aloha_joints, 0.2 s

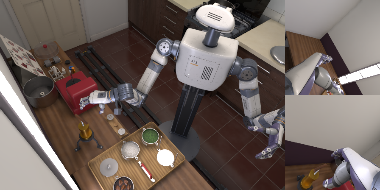R joints 37 13 2 111 -46 -106 32, 542 -453 370, 14 -40 -91, 30 -86 42, 82, tips 15 -2 124, 24 95 125, 6 95 125, -10 40 66, -22 39 59. L joints 11 27 38 134 71 -84 81, 464 307 461, 45 -88 -13, -86 -47 21, 96, tips 15 12 123, 21 -106 124, 4 -106 125, -13 -107 122, -28 -104 102. Torso joints 845. Base. Camera 1044 -8 1270, -60 -21 -77, -37 93 4
[0.194, 0.473, 0.663, 2.341, 1.239, -1.460, 1.418, 1.00, 0.015, 0.012, 0.123, 0.021, -0.106, 0.124, 0.004, -0.106, 0.125, -0.013, -0.107, 0.122, -0.028, -0.104, 0.102, 0.640, 0.224, 0.040, 1.945, -0.800, -1.858, 0.563, 0.85, 0.015, -0.002, 0.124, 0.024, 0.095, 0.125, 0.006, 0.095, 0.125, -0.010, 0.040, 0.066, -0.022, 0.039, 0.059, 0.845, 0.000, 0.000, 0.000]

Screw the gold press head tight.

done
